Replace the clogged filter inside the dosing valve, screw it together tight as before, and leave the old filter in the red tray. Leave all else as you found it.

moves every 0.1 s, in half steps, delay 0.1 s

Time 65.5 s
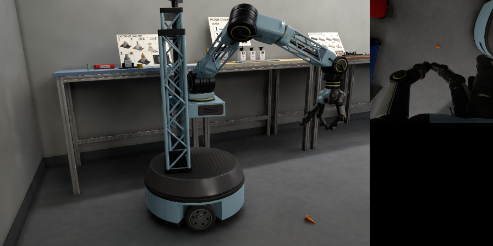C513 R665583554500600500426500568000t500487675i530611668m500507678r470611668e560466541

R500542500e500544500
R500542500e500542500
R498542500e500542500
R498540500e500542500
R500542500e500542500
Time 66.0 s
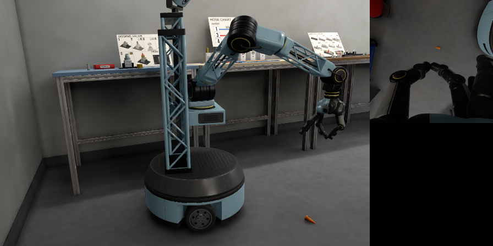C513 R664595554500600500426500568000t500487675i530611668m500507678r470611668e560480541

R500538500e500542500
R500532500e498538502
R500518500e496526503
hold
hold
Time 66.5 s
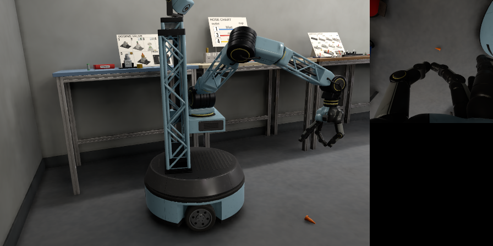C513 R665603554500600500426500568000t500487675i530611668m500507678r470611668e559487542

R500502500
hold
hold
Rt500499501m500501500
Rt500486505i500504497m500520506r500504497
Rt500454510i500509493m500543509r500509493
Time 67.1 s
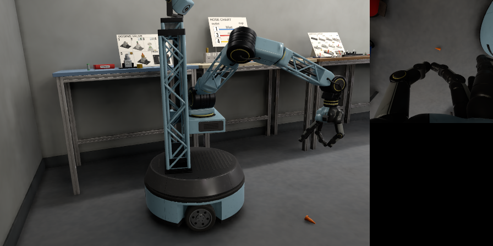C513 R665603554500600500426500568000t500486676i530611668m500508678r470611668e559487542

Rt500433504i500512490m500569503r500512490
Rt500439498i500511491m500566495r500511491
Rt500455492
Rt500475492m500522493
hold
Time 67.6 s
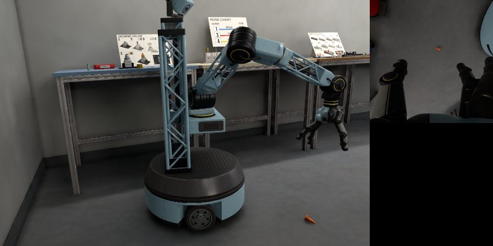C513 R665603554500600500426500568147t500416680i530624657m500586680r470624657e559487542

hold
hold
Rt500499499e506484513
Re510472525
R500500502m500499500e513470528
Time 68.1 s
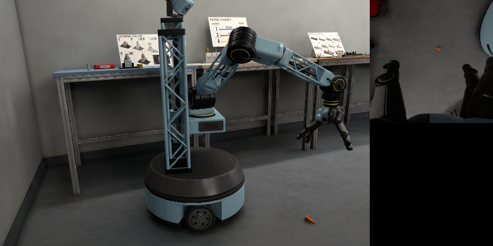C513 R664603554500600500426500568152t500408676i530625657m500591678r470625657e560486543

Rt500501500m500498500e512474524
R501508504500508500500t500505500m500495500
R499518506502518500500t500508500m500492500e506504499
R498538513502542498500t500510500m500490500e508510497
R497550519503568495500t500510500m500490500
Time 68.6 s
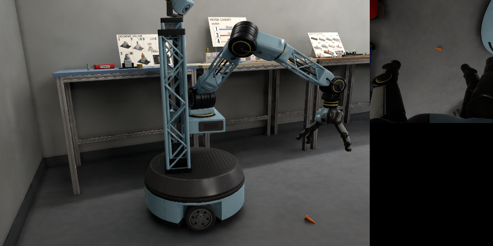C513 R664606555500600501433500574146t500414676i530625657m500584678r470625657e563482547

R498556523503580495500t500509500m500490500
R497556519501584496500t500508500m500490500
R497554521501582496500t500506499m500489499e534484531
R497550519501578494500t500506499m500489499e534486531
R497550519499576494500t500506500m500489500e539486536
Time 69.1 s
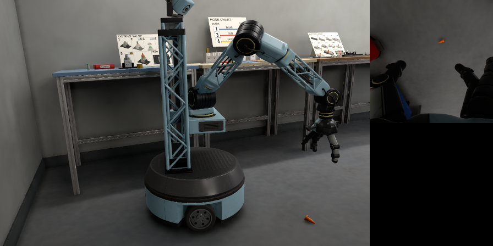C513 R664620560505600500499500600118t500426676i530625657m500567678r470625657e571479554

R497546519499568496500t500508500m500489500e543486539
R499540516499562496500t500508500m500489501e541490536
R498536513497558496500t500509500m500488500e529502515
R498536514497556496500t500509500m500488497e520518499
R498538514499556496500t500509500m500488492e516526489
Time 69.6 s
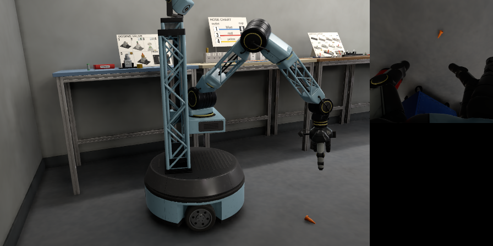C513 R664631564507600495555500583092t500436676i530625657m500551678r470625657e580479560

R498536514497556496500t500509500m500489487e516528487
R498538514497556496500t500509500m500490485e517532483
R498538514497556496500t500509500m500490490e517538479
R498538514498558498500t500510496m500490494e516546475
R498538514496558499500t500511491m500497498e515552471
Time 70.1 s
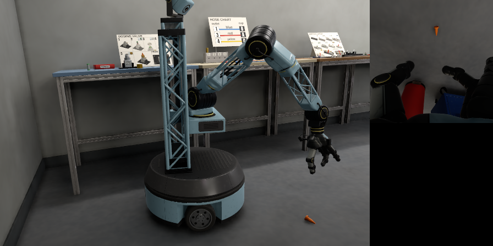C513 R663640567507599490587499550064t500447676i530625657m500534662r470625657e584485556

R501540516496560499500t500511486m500497499e515558469
R501542516496564499500t500511485m500497500e520560472
R498544514496566499500t500510489e520568472
R501544516496568499500t500509494e520566476
R499548516494572499500t500507498e522582474
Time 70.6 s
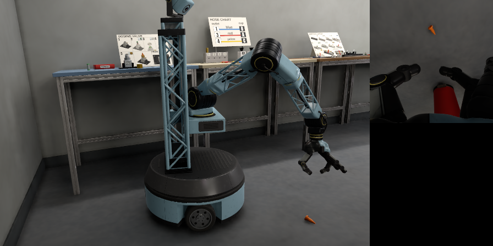C513 R663652571500599484599499490038t500466658i530625657m500527660r470625657e589504548

R501548518494572501500t500495505i500500501m500498500e520584474
R500550514496572503500t500493503m500499500e518586477
R500546514496570503500t500497500e517584481
R500548514494568503500t500502498e513580484
R500546510494568503500e512574488
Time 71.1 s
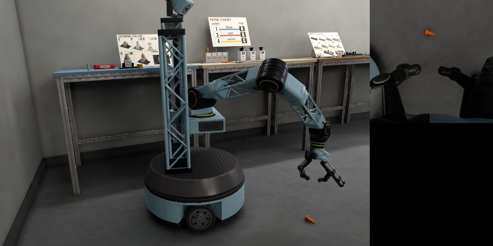C513 R663663575489598484577499436038t500464660i530624657m500526660r470625657e593522543

R502546510496566503500i500501499e510572490
R502546510496568503500t500503499e506576489
R500556510497578505500e505576491
R500562510499590506500t500504499i500500499m500496499r500498502e508572497
R501568508499598506500t500502500i500502498m500501500r500500501e504566497
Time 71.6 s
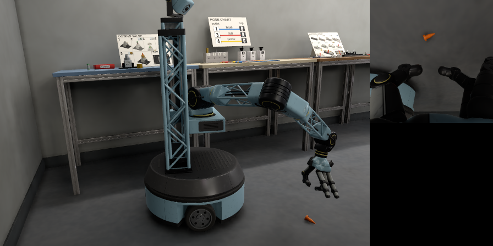C513 R663676578477597491523497403034t500468658i530623659m500526660r470625657e595542540

R501570506499600506500i500502498m500500499e497564494
R499572506501598506500t500502500i500505496m500502500e495552495
R499574504503592506500e491550493
R500572502503572504500i500503497m500501501r500501499e486552492
R500568500502548502500e487550494
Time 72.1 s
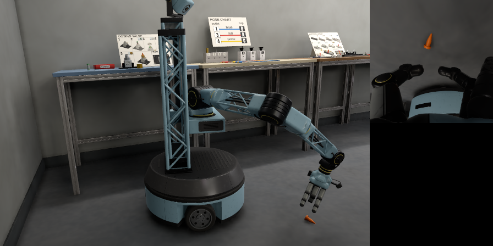C513 R663694580473595515440495420031t500471658i530624658m500525659r470623658e595557539

R500556500500524500500e496542501
R500544500500508498500e498532502
R500528500r500502498
R498518498
R500508500500500500500
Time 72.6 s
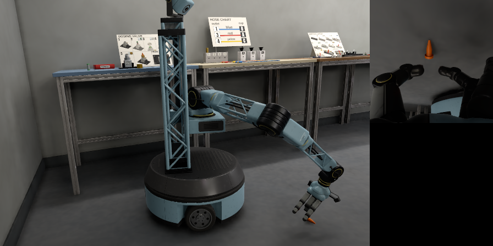C513 R663708581477595521423496436031t500471658i530625657m500526660r470623658e594568539

R500504500
hold
hold
hold
R502508500
R502518502
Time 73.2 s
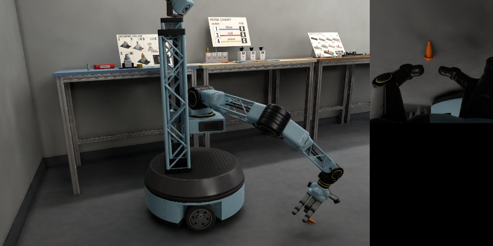C513 R663709580477595521423496436031t500471658i530625657m500526660r470623659e595569540

R503534504e497538505
R504546501e493552505
R502554502e495560509
R502548500e495550509
R500538500e495542507
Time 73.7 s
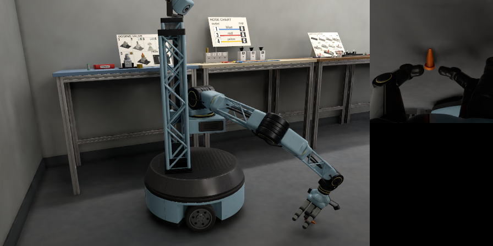C513 R664720581476595522423495436031t500471658i530625657m500526660r470623659e594581542

R500530500e490534504
R500520500e494524503
R500514500e501512504
R500510500e503506504
R500510500e503506504
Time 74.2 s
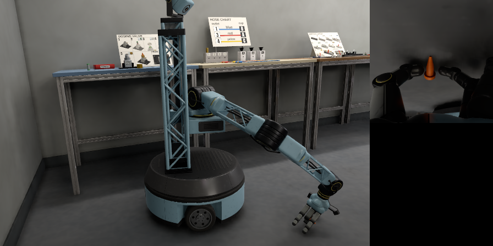C513 R663726581476595521423495436031t500471658i530625657m500526660r470623659e594587543

R500506500e498504500
Re496502499
hold
hold
R500500500t500503501m500496500r500502498
R500498500t500505501m500495500
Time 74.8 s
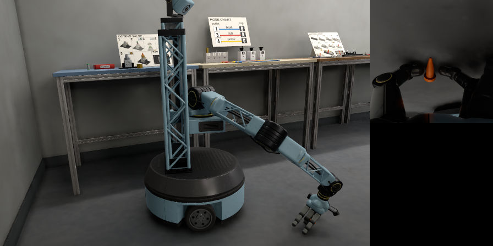C513 R664727581477595521423496436031t500472657i530625657m500526660r470623659e593588543

Rm500495500
Rt500504500m500495500
Rt500503500m500495500
Rt500503500m500495500
Rt500503500m500495500
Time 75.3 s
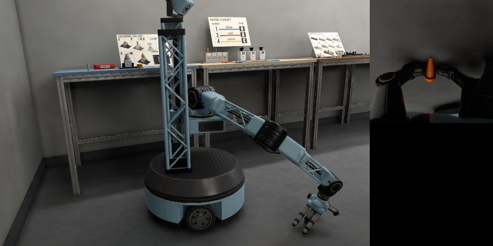C513 R663726581477595521423496436018t500477658i530625657m500519660r470622659e593587543

Rt500504500m500495500
Rt500500499m500499499
Rt500501498i500498502m500497498r500502498
Rt500503497i500493506m500494496r500498502
Rt500504497m500493496r500494505
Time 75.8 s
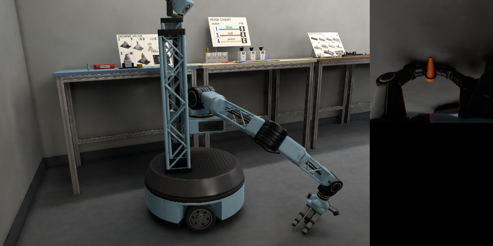C513 R663726581477595521423495436014t500478658i530623658m500516660r470621660e593587543

R500494500i500492506r500491507
R500488502t500505498i500492506m500493497r500491506
R500482500i500492506r500494504
R500478500i500492505r500498501
R500470500t500504499i500492505m500494498r500501499
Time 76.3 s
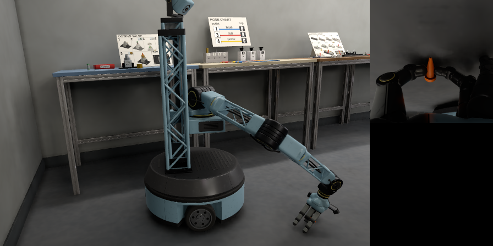C513 R663723581477595521423495436012t500479657i530613666m500515659r470605672e593584542

R500464500t500502499i500492505m500496499r500504497e494476489
R500468498i500493504m500497499r500507495e492482489
R500480500500500500500t500502499r500509494
R500490500i500499501r500510493
Ri500502499r500509494
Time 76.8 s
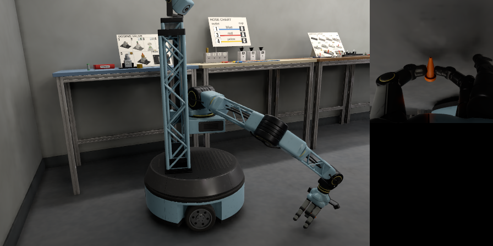C513 R664717581477595521423496436013t500479658i530604671m500515660r470607671e592580540

hold
hold
R500498500
R500494500e500494500
R500486500e500488500
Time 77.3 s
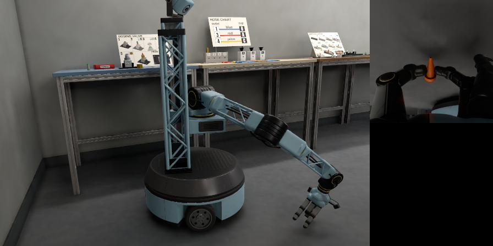C513 R663716581477595521423495436013t500479658i530606670m500515660r470614666e592580540

R500480500e500480500
R500474500e500474500
R500468500e500468500
R500460500e500462500
R500454500e500456500
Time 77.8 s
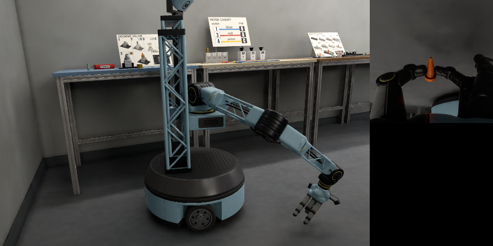C513 R663710581477595521423496436013t500479658i530606670m500515660r470614666e592574540

R500448502e500450500
R500446502e500448498
R500452500e500454500
R500456498e500456500
R500456500e500454500
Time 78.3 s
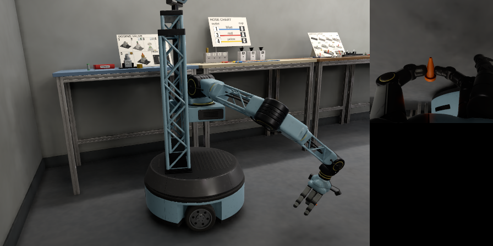C513 R663696581477595521423495436013t500479658i530606670m500515660r470614666e592559539

R500458500e500458500
R500458500e500460500
R500460500e500460500
R500460500e500460500
R500462500e500462500
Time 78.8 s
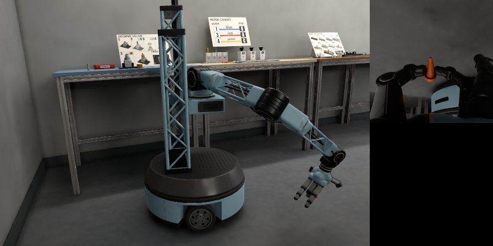C513 R663685581477595521423496436013t500479658i530606670m500515660r470614666e592549539

R500464500e500464502
R500460500e500460502
R500454500e500454500
R500454500e500454500
R500454500e500454500
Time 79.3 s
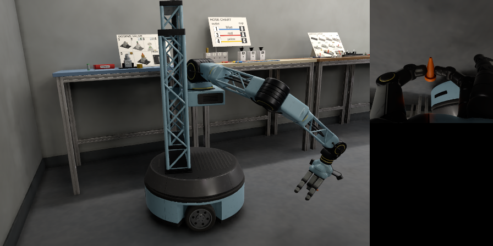C513 R663674581477595521423496436013t500479658i530606670m500515660r470614666e592538539

R500452500e500452500
R500452500e500454500
R500454500e500454500
R500456500e500456500
R500456500e500458500
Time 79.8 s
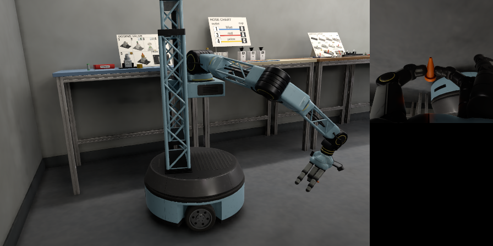C513 R664663581477595521423496436013t500479658i530606670m500515660r470614666e592528539

R500456500e500456500
R500456500e500456500
R500458500e500458500
R500460500e500460500
R500460500e500460500
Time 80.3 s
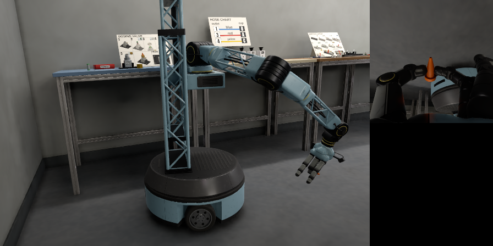C513 R664651581477595521423496436013t500479658i530606670m500515660r470614666e592515539

R500460502e500462500
R500462500e500462500
R500462500e500462500
R500460500e500460500
R500460500e500462500
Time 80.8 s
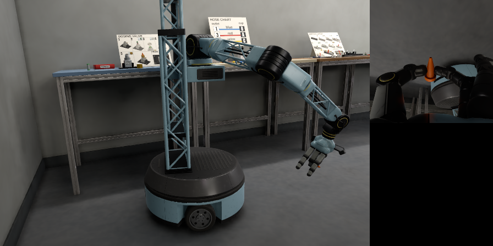C513 R664641581477595521423496436013t500479658i530606670m500515660r470614666e592505539

R500462500e500462500
R500464500e500464500
R500464500e500464500
R500464500e500464500
R500464500t500501500i500501500m500496498r500501499e500464500
